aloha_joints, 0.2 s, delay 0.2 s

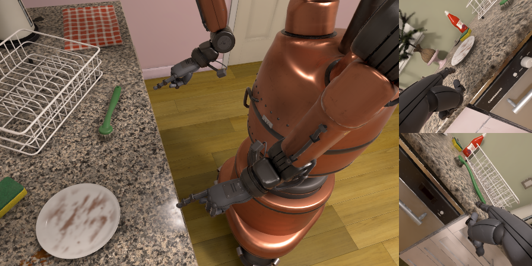R joints 7 63 -9 135 -1 -66 -16, 401 -170 801, 16 1 -99, 99 2 16, 0, tips 22 70 73, 23 121 81, 5 27 66, -7 22 68. L joints 25 46 -8 132 -16 -49 -20, 419 279 845, 15 1 -99, -99 -1 -15, 0, tips 22 -70 73, 23 -120 81, 5 -30 61, -8 -28 57. Torso joints 171. Camera 571 567 1477, -21 -61 -76, -96 26 7
[0.431, 0.805, -0.133, 2.310, -0.274, -0.856, -0.342, 0.00, 0.022, -0.070, 0.073, 0.023, -0.120, 0.081, 0.005, -0.030, 0.061, -0.008, -0.028, 0.057, 0.129, 1.091, -0.165, 2.355, -0.025, -1.147, -0.283, 0.00, 0.022, 0.070, 0.073, 0.023, 0.121, 0.081, 0.005, 0.027, 0.066, -0.007, 0.022, 0.068, 0.171]

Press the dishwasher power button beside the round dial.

[0.528, 1.161, -0.131, 2.321, -0.329, -1.345, -0.416, 0.00, 0.022, -0.070, 0.073, 0.023, -0.121, 0.081, 0.005, -0.030, 0.061, -0.008, -0.028, 0.057, 0.224, 1.388, -0.188, 2.242, -0.136, -1.467, -0.272, 0.00, 0.022, 0.070, 0.073, 0.023, 0.122, 0.080, 0.005, 0.030, 0.060, -0.007, 0.025, 0.060, 0.171]
